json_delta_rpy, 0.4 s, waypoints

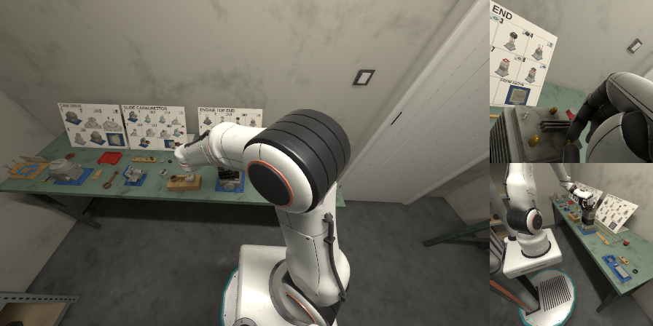R 546 248 1034, 24 -18 -95, 74 -60 30, 0, tips 22 52 154, 27 76 156, 9 62 99, -14 57 88, -29 57 79. Base. Head 3 49. Camera 17 162 1634, 65 3 -76, 5 -100 0

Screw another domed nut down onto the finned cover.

{"arm": {"position": {"x": -3.2, "y": 4.5, "z": -4.4}, "rotation": {"roll": 7.1, "pitch": 9.1, "yaw": -41.0}, "thumb": {"thumb_x": 4.2, "thumb_y": 11.3, "thumb_z": -5.0}, "index": {"index_x": 1.2, "index_y": -7.5, "index_z": -4.5}, "middle": {"middle_x": 0.0, "middle_y": -0.1, "middle_z": -5.5}, "ring": {"ring_x": 0.0, "ring_y": 1.0, "ring_z": -5.4}, "little": {"little_x": 0.2, "little_y": 1.2, "little_z": -4.3}}, "base": {"forward": 0.0, "left": -0.1, "turn_left": 0.0}}
